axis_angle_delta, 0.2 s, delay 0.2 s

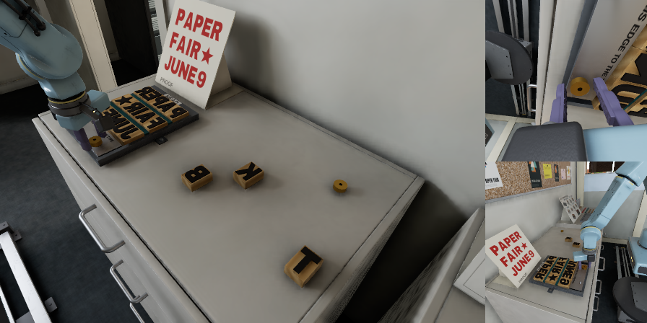R 422 308 35, 0 0 -100, 89 45 0, 38. Base. Camera 305 -266 434, 53 52 -67, 71 -70 2

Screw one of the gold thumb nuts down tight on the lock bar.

position: 1.3 -0.8 -0.1; rotation: 0.00 0.00 1.00 52.1
base: 0.0 0.0 0.0
